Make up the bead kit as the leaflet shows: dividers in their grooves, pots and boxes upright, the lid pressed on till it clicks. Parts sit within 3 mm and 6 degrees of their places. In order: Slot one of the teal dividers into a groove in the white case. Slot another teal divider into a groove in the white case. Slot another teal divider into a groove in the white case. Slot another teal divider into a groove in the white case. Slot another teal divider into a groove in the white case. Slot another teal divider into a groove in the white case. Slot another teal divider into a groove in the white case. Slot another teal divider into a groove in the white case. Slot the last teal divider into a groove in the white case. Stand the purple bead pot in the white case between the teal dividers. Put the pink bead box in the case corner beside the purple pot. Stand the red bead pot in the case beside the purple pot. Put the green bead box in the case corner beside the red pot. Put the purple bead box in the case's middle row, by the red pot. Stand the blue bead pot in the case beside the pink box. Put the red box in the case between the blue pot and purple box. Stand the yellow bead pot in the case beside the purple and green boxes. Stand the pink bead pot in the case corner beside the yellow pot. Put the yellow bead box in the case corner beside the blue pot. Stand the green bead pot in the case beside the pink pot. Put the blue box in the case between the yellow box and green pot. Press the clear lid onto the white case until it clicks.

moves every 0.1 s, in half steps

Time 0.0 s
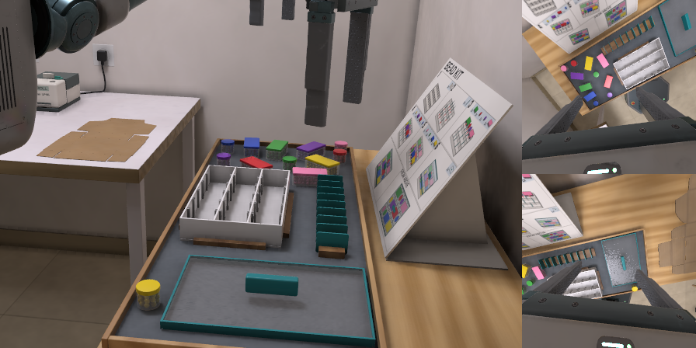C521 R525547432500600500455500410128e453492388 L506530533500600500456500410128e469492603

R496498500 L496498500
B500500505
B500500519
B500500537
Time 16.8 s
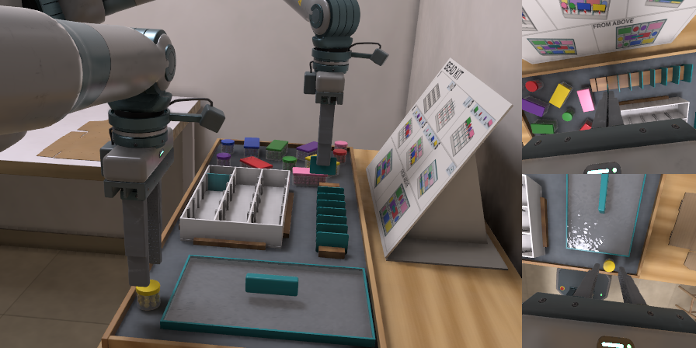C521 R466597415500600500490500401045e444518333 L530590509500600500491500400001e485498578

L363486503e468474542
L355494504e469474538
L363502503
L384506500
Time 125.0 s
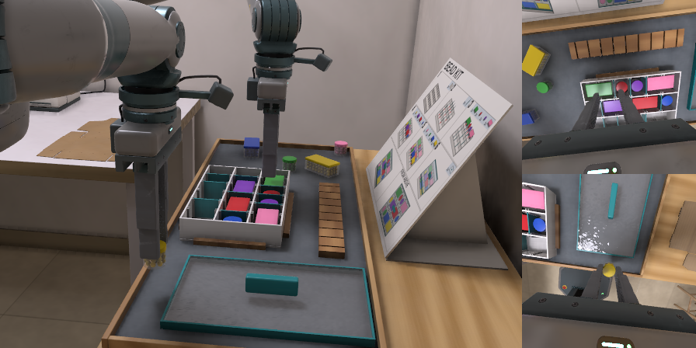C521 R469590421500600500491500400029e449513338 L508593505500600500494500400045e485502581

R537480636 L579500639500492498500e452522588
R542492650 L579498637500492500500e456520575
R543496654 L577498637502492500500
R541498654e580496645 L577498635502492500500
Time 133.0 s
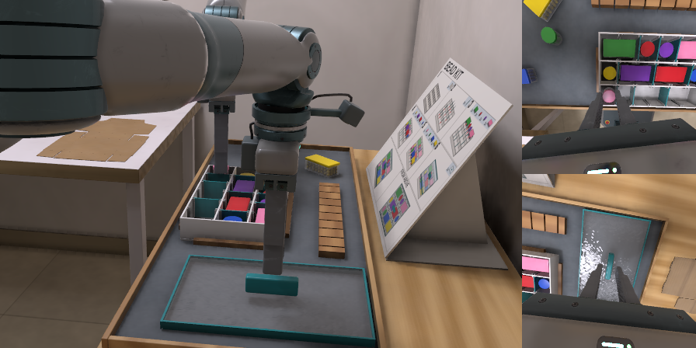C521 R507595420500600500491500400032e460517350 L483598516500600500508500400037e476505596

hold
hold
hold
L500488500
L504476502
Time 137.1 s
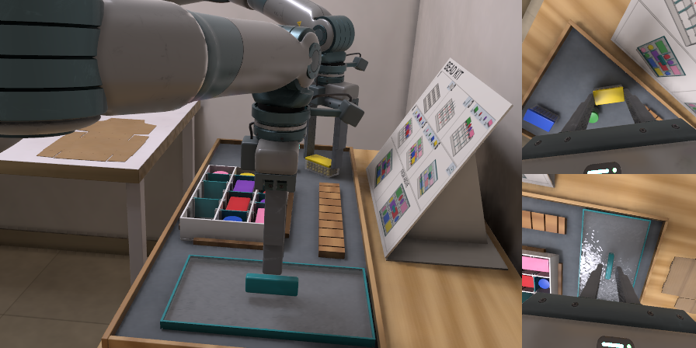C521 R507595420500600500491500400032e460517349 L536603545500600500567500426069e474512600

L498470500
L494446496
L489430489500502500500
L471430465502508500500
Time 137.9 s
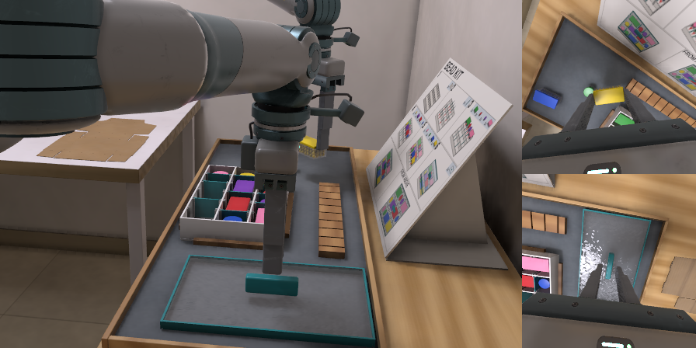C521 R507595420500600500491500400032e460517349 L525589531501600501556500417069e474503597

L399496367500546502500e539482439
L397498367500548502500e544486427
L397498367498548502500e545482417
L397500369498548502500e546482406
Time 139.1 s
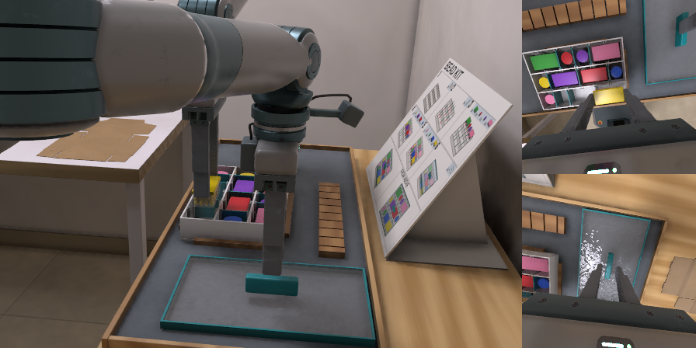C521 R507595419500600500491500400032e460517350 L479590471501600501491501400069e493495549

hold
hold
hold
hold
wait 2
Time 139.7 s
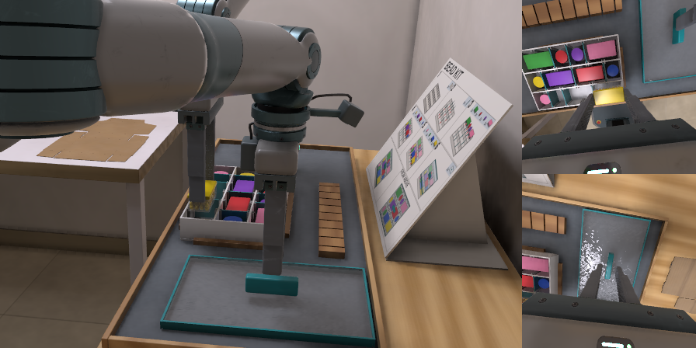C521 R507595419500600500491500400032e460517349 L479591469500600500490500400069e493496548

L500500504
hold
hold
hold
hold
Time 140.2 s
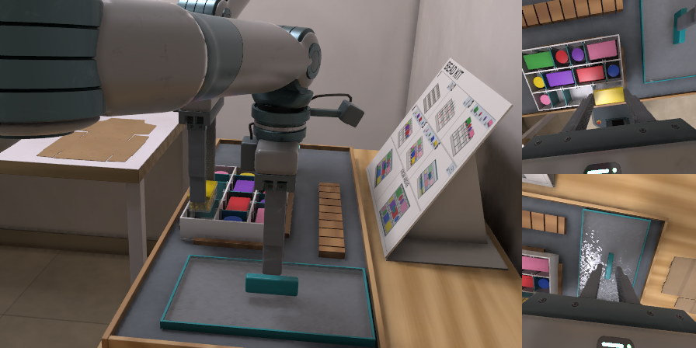C521 R507595419500600500491500400032e460517349 L479591470500600500490500400069e493496549

L498514502
L498530502
L498540502
L498534502
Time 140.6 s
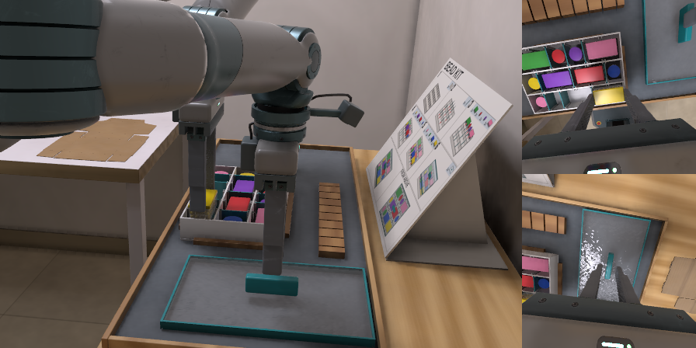C521 R507595419500600500491500400032e460517349 L479595470500600500490500400069e494499548

L496522502
L498510502500500498510
hold
hold
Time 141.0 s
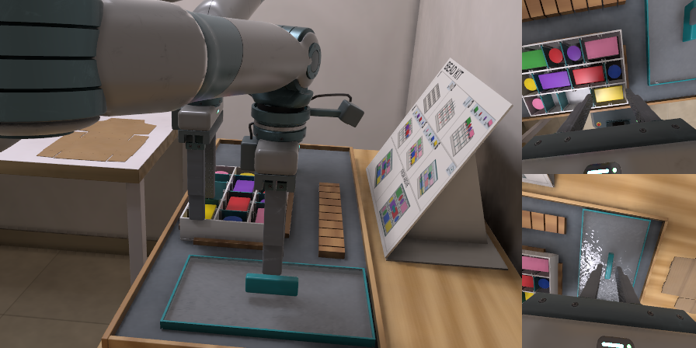C521 R507595419500600500491500400032e460517349 L479598470500600500490500400079e495501548

L498498500
L498496500
L498486502
L501476506
L512472527
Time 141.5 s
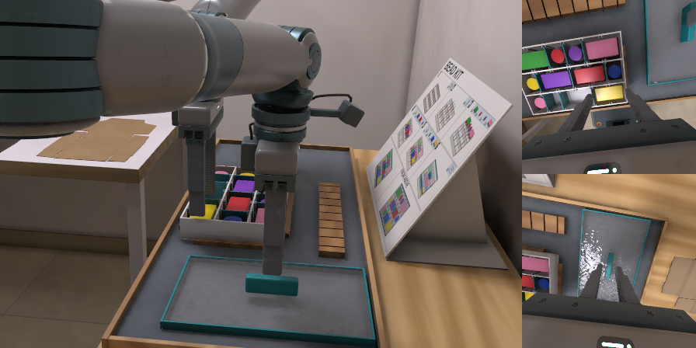C521 R507595419500600500491500400032e460517349 L479596470501600500490500400079e495500548

L524476550500500500466e485488559
L541484586e478500598
L555492611e468504622
L565496630
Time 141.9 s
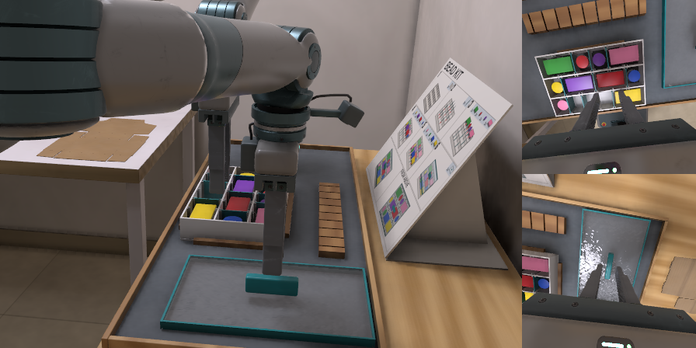C521 R507595419500600500491500400032e460517349 L486593485500600500490500400045e491499562

L571496638
L571498640
L571498640e439520623
L571500640e439520609
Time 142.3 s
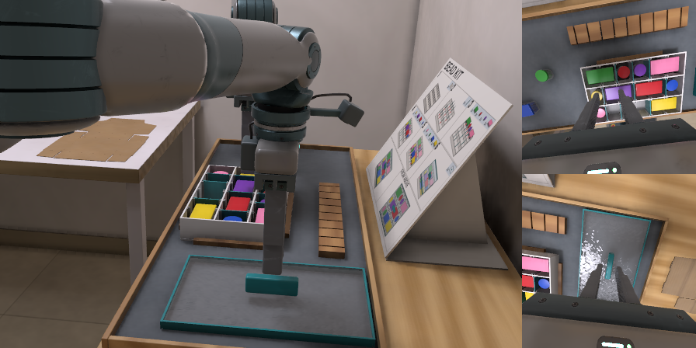C521 R507595420500600500491500400032e460517349 L499593509500600499490499400045e482502586

L573498641e438520597
L573498641e441524585
L571498638e444524576
L564502626e453524560
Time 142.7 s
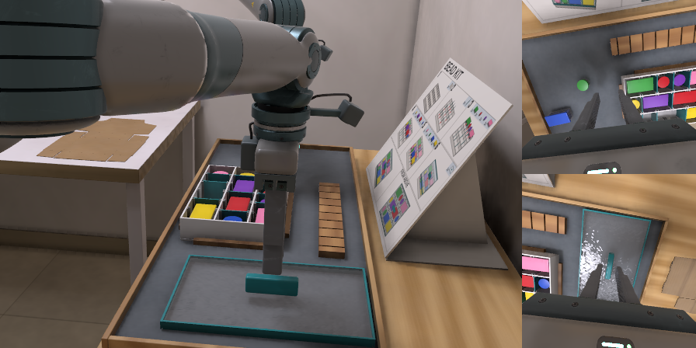C521 R507595420500600500491500400032e460517349 L511593532500600499490499400045e470506603

L555508609e464522543
L540516578
L524518546
L510512521
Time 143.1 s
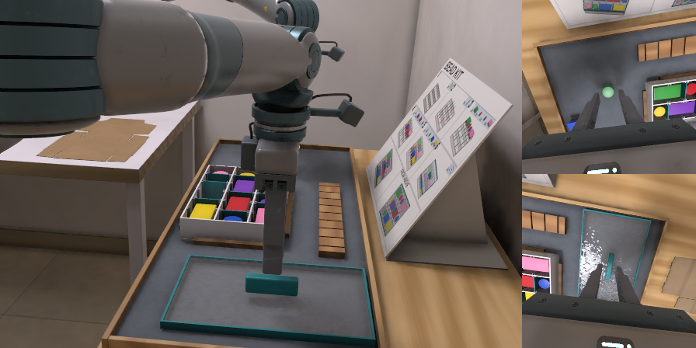C521 R507595420500600500491500400032e460517349 L518596545500600499490499400045e465510610

hold
hold
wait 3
L498498498
L498498496
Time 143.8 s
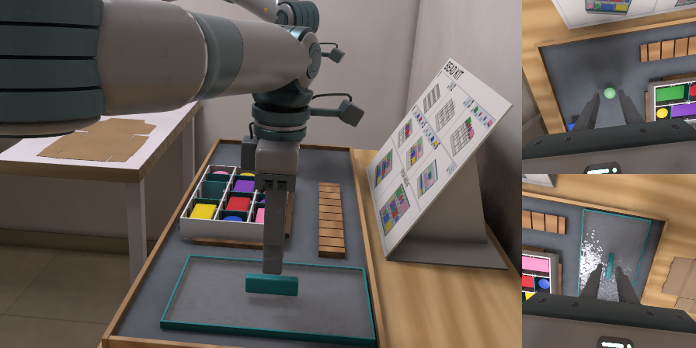C521 R507595420500600500491500400032e460517350 L518597546500600500490500400045e465510610

hold
hold
hold
L496512498
L496526496
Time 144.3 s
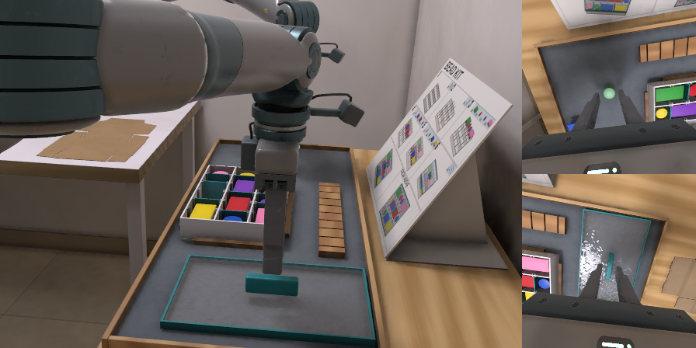C521 R507595420500600500491500400032e460517350 L518597546500600500490500400045e465510610

L496534498
L498532498
L498520500
L498508500500500500460
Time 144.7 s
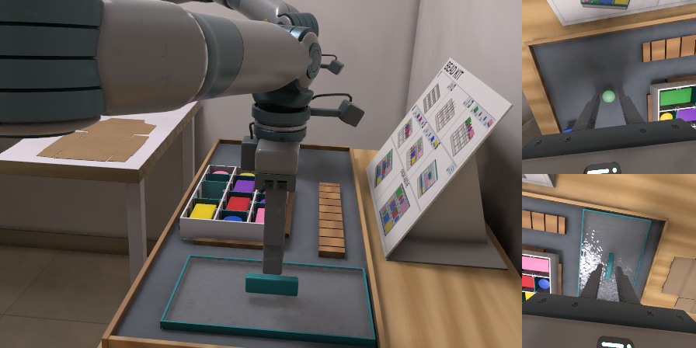C521 R507595420500600500491500400032e460517350 L518603545500600500490500400045e466513609

L498500500500500500460
L498498498500500500467
L498498498
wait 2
L498496500
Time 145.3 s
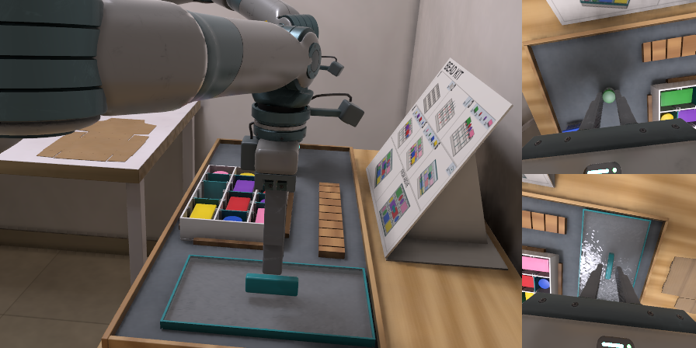C521 R507595420500600500491500400032e460517350 L518603545500600500490500400029e466513609

L498484500
L496468498
L494446496
L487430487e496468496
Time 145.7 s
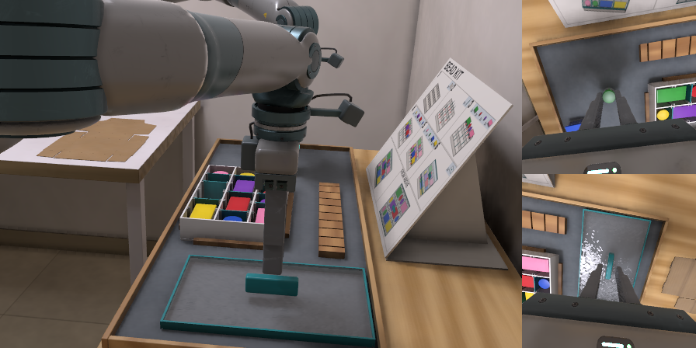C521 R507595420500600500491500400032e460517349 L518598545500600500490500400029e465511610

L465430463e501462490
L439444435e512464479
L412466404e525470466
L397482387e538474451
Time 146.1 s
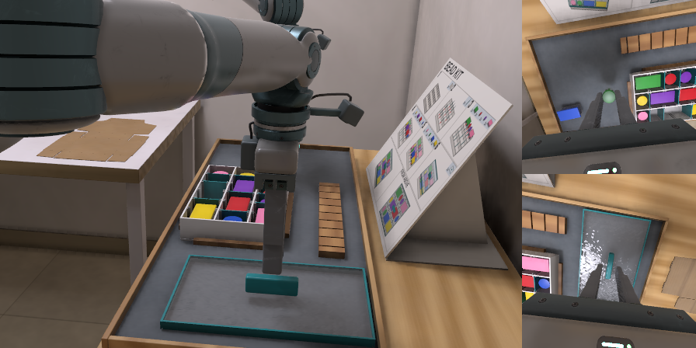C521 R507595420500600500491500400032e460517350 L508589534501600500490501400029e466505607

L388494376e550474436
L386498376e557474422
L393500385e557474418
L406504398e553478420
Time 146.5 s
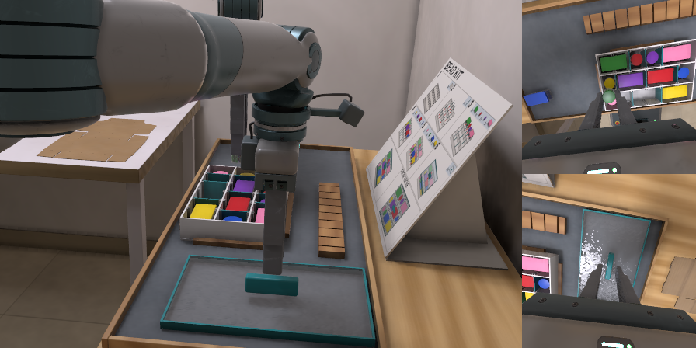C521 R507595420500600500491500400032e460517350 L490589514501600501490501400029e474500596

L430510426
L454514452
L476510478
hold
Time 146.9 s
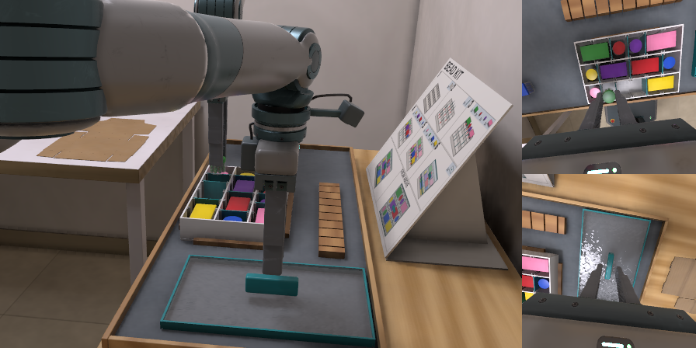C521 R507595420500600500492500400032e460517350 L482591506500600500490500400029e480498587

L496500498
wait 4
L500500500
hold
hold
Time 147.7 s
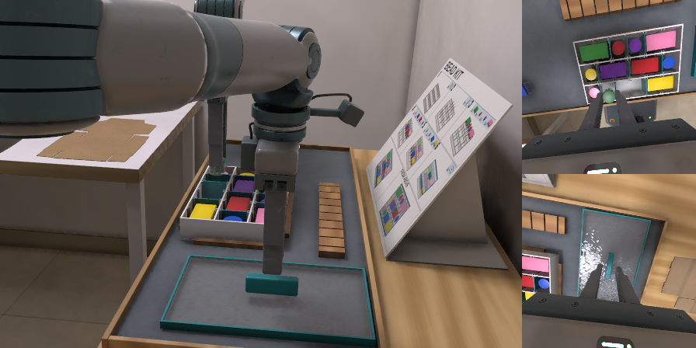C521 R507595420500600500491500400032e460517349 L482591505500600500490500400029e480499587

hold
L498516502
L498530502
L496540502
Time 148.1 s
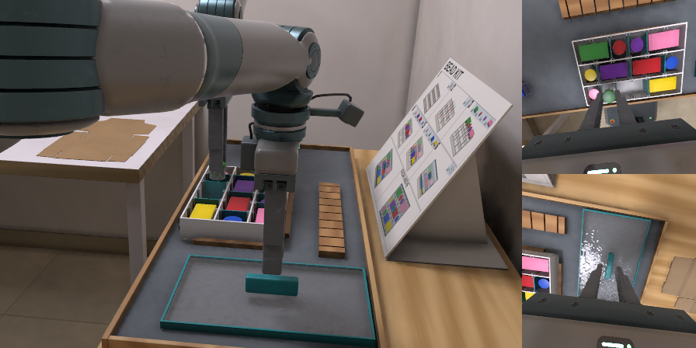C521 R507595420500600500491500400032e460517349 L482594506500600500490500400029e481500586

L496534502
L498522500
L498510500500500500511
L498502500
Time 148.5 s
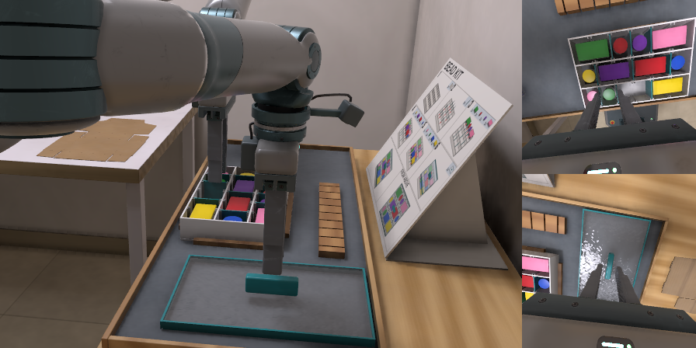C521 R507595420500600500491500400032e460517349 L482598506500600500490500400040e482504586

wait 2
L498496500
L498486500
L499476506
L504474524e480486526
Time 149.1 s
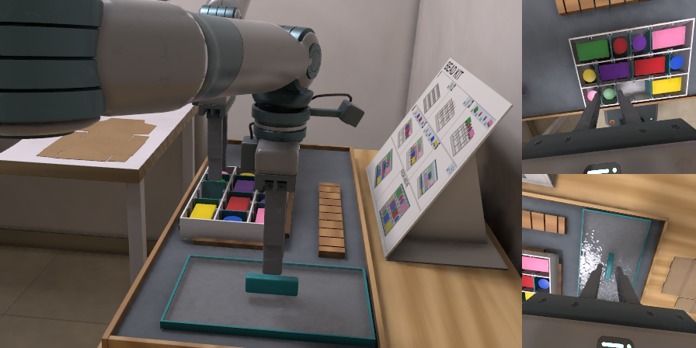C521 R507595420500600500491500400032e460517350 L482597506500600500490500400040e482503587

L510478549500500500540e466492549
L517484584500498500540e445506580
L525490612500496500532e425518604
L529494635500494500500e408530617
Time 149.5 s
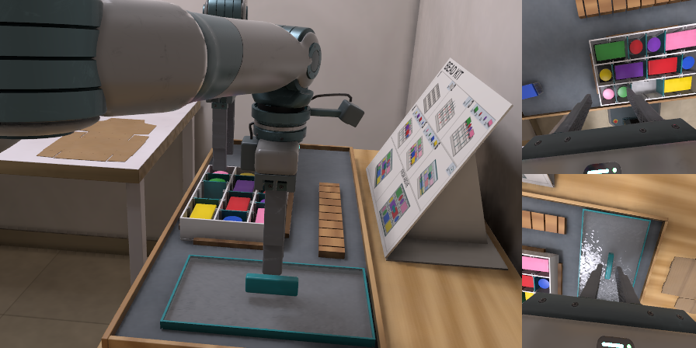C521 R507595420500600500491500400032e460517349 L484594515500600500491500400084e473503599

L532496645500492498500e396534616
L532498649502492498500e395542606
L532498649502492498500e394542593
L532498649502492500500e399542580
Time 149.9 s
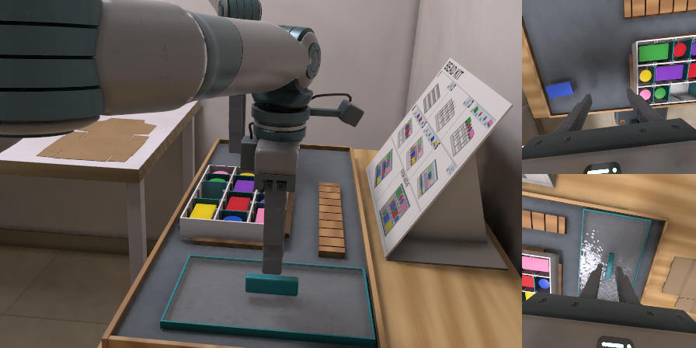C521 R507595420500600500491500400032e460517349 L491593543500600499496499400084e454509618

L532500647e406542566
L529502635502494500500e422536550
L525508614
L517514580
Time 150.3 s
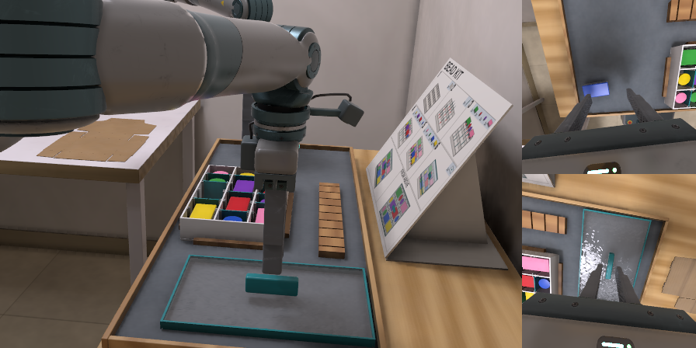C521 R507595420500600500491500400032e460517349 L496594566500600499499499400084e439516629

L512518549
L504514522
L501506508
hold
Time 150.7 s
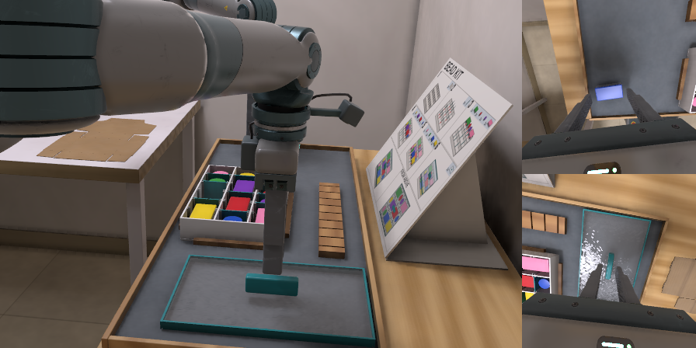C521 R507595420500600500491500400032e460517349 L498597573500600499499499400084e436519630

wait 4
L498496498
hold
hold
L496512496
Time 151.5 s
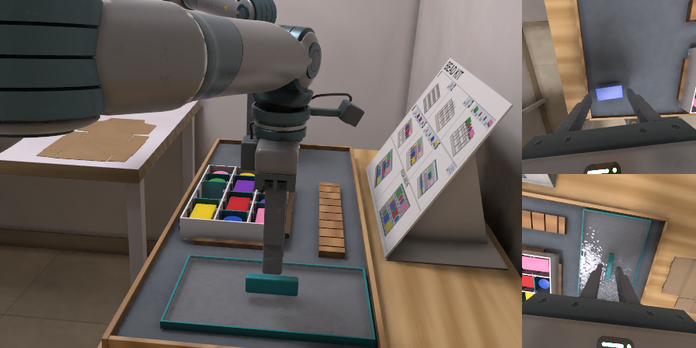C521 R507595420500600500491500400032e460517350 L498597573500600500499500400084e436519630

L496526496
L496534496
L498530498
L498520498
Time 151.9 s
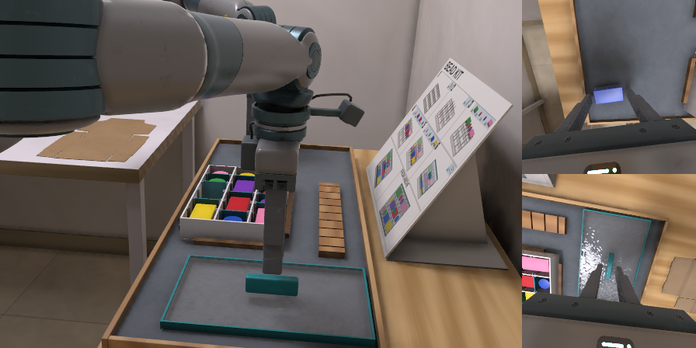C521 R507595420500600500491500400032e460517350 L497602572500600500499500400084e437520630

L498508498500500498460
L498500498500500498460
L498498500500500500460
L498498500500500500490
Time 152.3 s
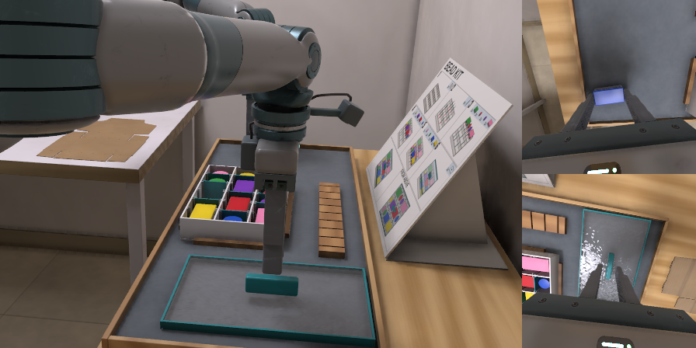C521 R507595420500600500491500400032e460517350 L497603572500600500499500400069e437520630

L498498500500500500490
L498498498500500500490
L498496498
L498486498
L496472498
L496450496
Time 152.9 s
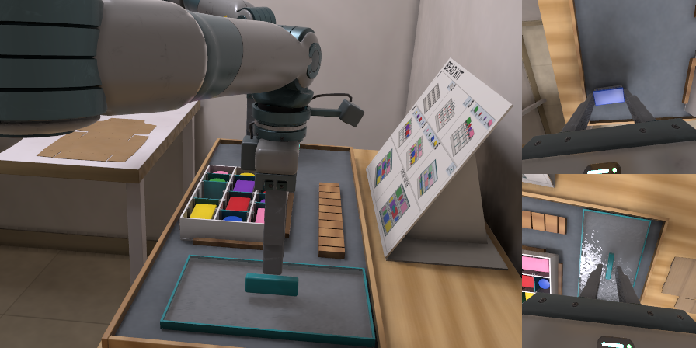C521 R507595420500600500491500400032e460517350 L497602572500600500499500400069e436520630

L497434490
L493432467e517472489
L485442439502502500500e536462479
L478460402502504500500e561454463
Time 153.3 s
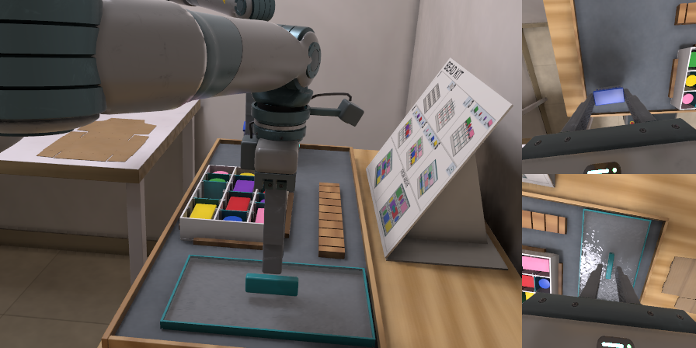C521 R507595420500600500491500400032e460517350 L497591568500600500499500400069e438516629

L472476375e581452449
L470488357500504500500e596452434
L466494351498506500500e601450422
L466498349
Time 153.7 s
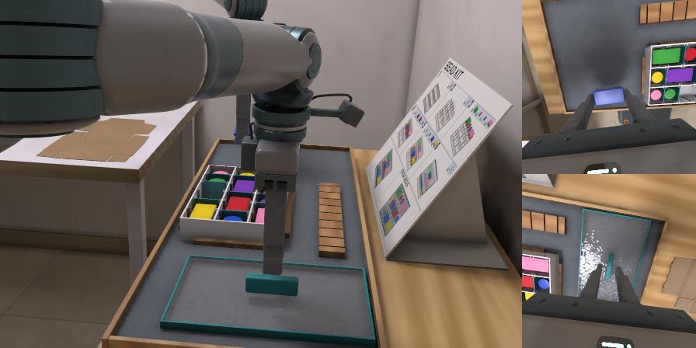C521 R507595420500600500491500400032e460517350 L492588546501600501497501400069e453508619

L466498349498506502500
L467500347498506502500e608460387
L467500347498506502500e605464372
L467500347498506500500e598466364
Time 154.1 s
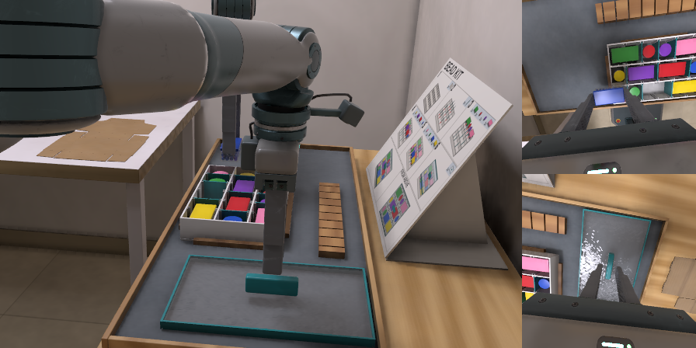C521 R507595420500600500491500400032e460517350 L487589520500600501493501400069e471500600

L466498351e588474361
L469500365496504500500e571480367
L474504383
L481510418
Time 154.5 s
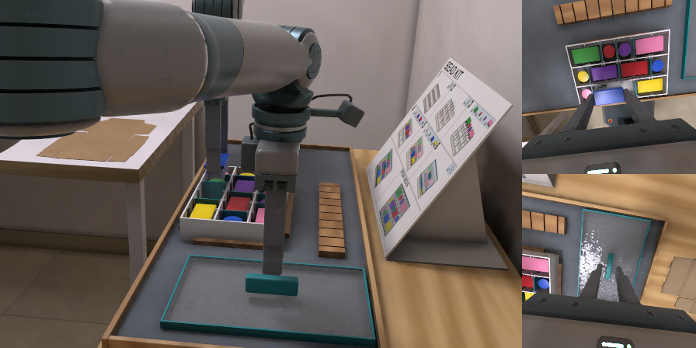C521 R507595420500600500491500400032e460517350 L483589499500600501491501400069e484495577

L488512449
L494510475
hold
hold
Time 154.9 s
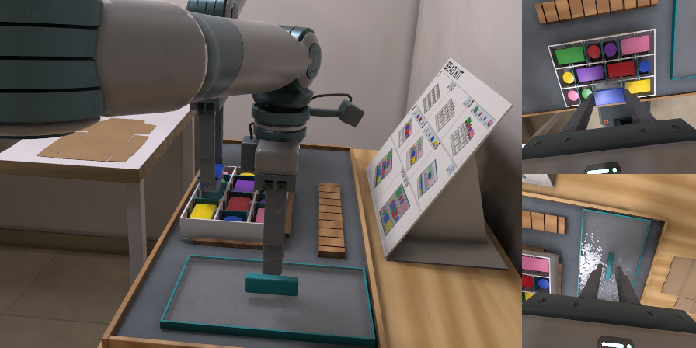C521 R507595420500600500492500400032e460517350 L481591490500600500491500400069e488496570

L498498500
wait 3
L500498502
hold
L500500504
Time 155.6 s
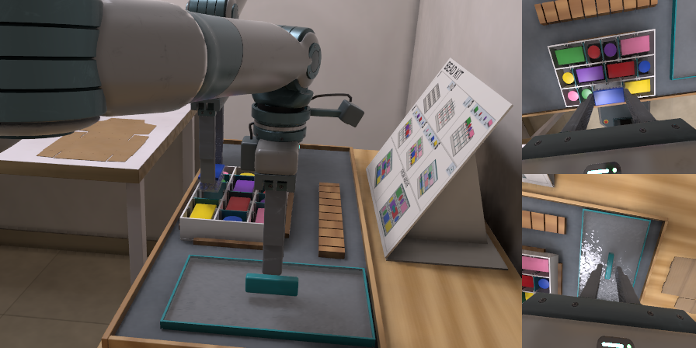C521 R507595420500600500491500400032e460517349 L481591490500600500491500400069e488496570

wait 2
L498498500
hold
L498506500
L496522500
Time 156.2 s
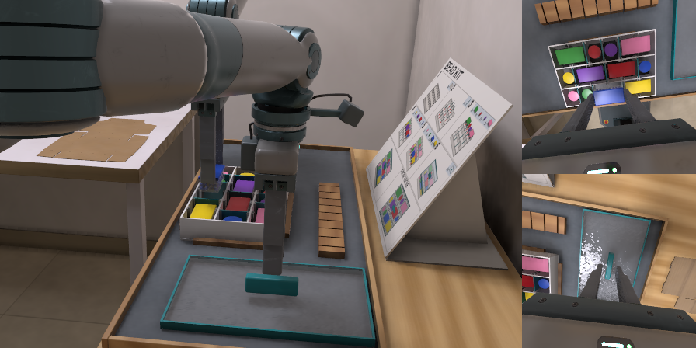C521 R507595420500600500491500400032e460517349 L481591490500600500491500400069e488497571

L496534502
L498538502
L498528502
L498516500
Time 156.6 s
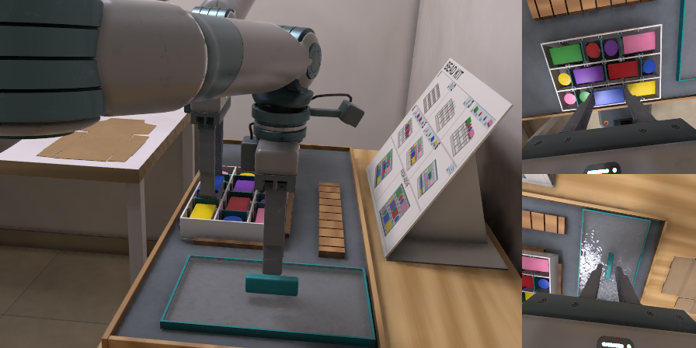C521 R507595420500600500491500400032e460517349 L481597490500600500491500400069e489501570

L498504500500502500510
hold
hold
hold
L498492502
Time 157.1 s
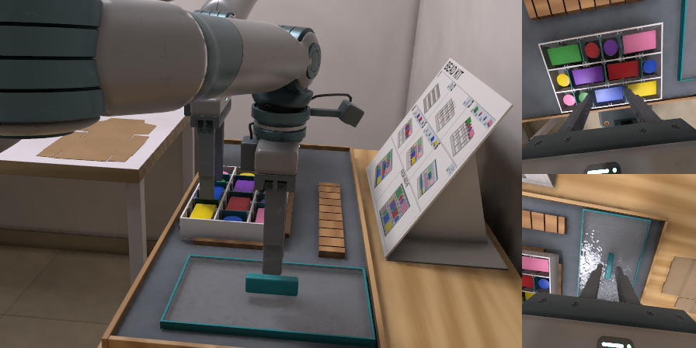C521 R507595420500600500491500400032e460517349 L481598490500600500490500401079e489502570

L498480504e494482499
L498466518e484476519
L502458544
L507452583
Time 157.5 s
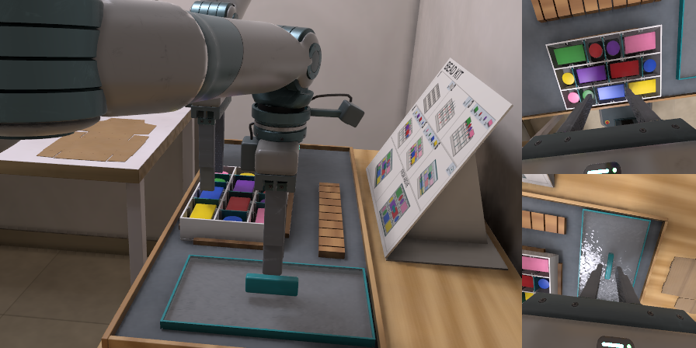C521 R507595419500600500491500400032e460517349 L481594493500600500490500401079e487498573

L510448619
L512446644e405494647
L511444653
L513444658
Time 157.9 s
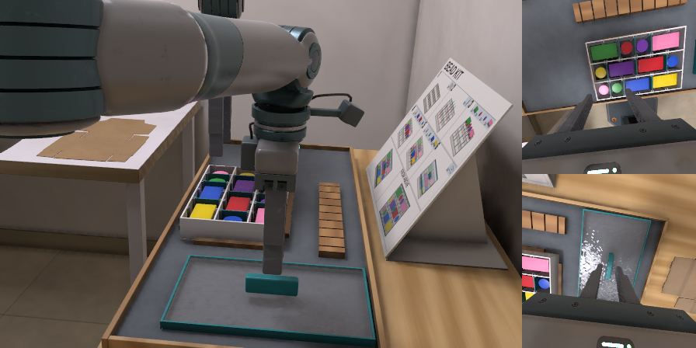C521 R507595420500600500492500400032e460517349 L483585515500600499490499401079e472497597

L513444658
L513448652e382534613
L512450644e390534593
L508458619
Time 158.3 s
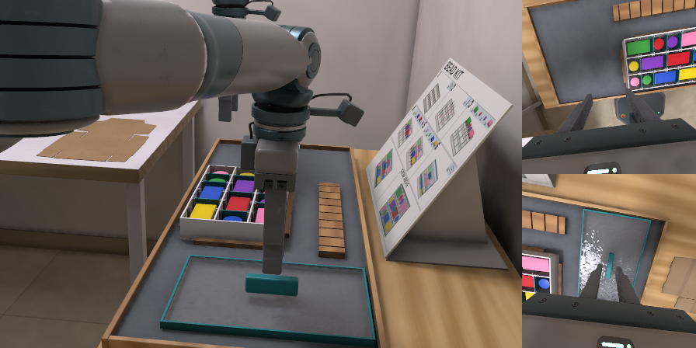C521 R507595420500600500491500400032e460517349 L486576541500600498490498401079e451503619

L506468591
L503478556
L502488528
hold
